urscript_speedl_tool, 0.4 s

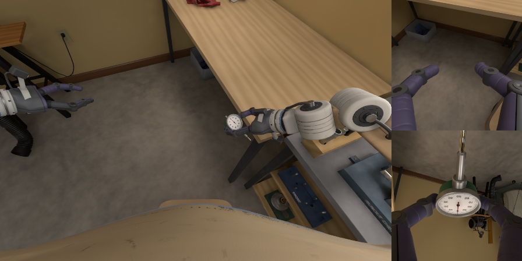R 127 461 306, -55 71 44, -63 0 -78, 46, tips 0 -30 145, 0 33 146. L -344 374 349, 61 50 62, 72 0 -70, 50, tips 0 33 146, 0 -33 147. Base. Head -1 59. Camera 1371, 0 86 51, 100 0 0

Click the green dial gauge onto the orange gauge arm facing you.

speedl(in_tool([-0.065, 0.000, -0.065, 0.00, 0.00, 0.00]), a=5) # right
rq_move(191) # right
set_thumb([0.000, 0.000, 0.000]) # right
set_index([0.000, 0.000, 0.000]) # right
speedl(in_tool([0.078, 0.000, -0.048, 0.00, 0.00, 0.00]), a=5) # left
rq_move(155) # left
set_thumb([0.000, 0.000, 0.000]) # left
set_index([0.000, 0.000, 0.000]) # left
set_base([0.000, 0.000, 0.000])
set_head([0.00, 0.00])
